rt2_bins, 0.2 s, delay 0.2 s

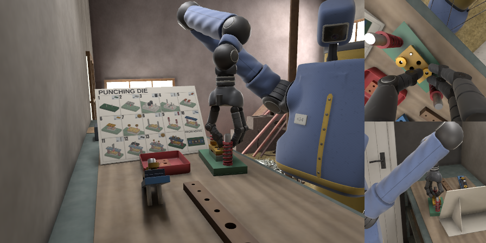R 556 -4 90, 0 0 -100, -47 88 0, 9, tips 0 -16 175, 15 16 177, -15 14 176. Camera 1019 638 281, -43 -89 -15, -90 44 -3

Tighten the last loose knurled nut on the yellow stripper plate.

0 128 128 130 128 128 124 237 128 119 131 128 135 130 128 135 130
